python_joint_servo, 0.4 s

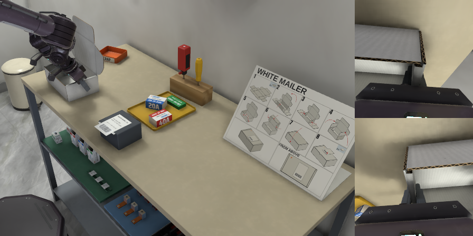R joints 59 14 -104 75 -43 -44 139, 498 -13 41, 43 -1 -90, 1 100 0, 10. L joints 56 44 -104 86 -25 -35 115, 500 212 23, 42 0 -91, 1 100 0, 9. Torso joints 938. Base. Camera -85 -1375 886, 52 63 -58, 78 -63 1
right.servo_j([1.025, 0.241, -1.812, 1.302, -0.750, -0.774, 2.421])
right.gripper.move(0.010)
left.servo_j([0.971, 0.774, -1.808, 1.505, -0.438, -0.603, 2.005])
left.gripper.move(0.009)
torso.move(0.938)
base.move(0.000, 0.000, 0.000)

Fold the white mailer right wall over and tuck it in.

right.servo_j([0.987, 0.196, -1.853, 1.195, -0.665, -0.741, 2.378])
right.gripper.move(0.008)
left.servo_j([0.964, 0.773, -1.824, 1.497, -0.399, -0.596, 1.979])
left.gripper.move(0.007)
torso.move(0.937)
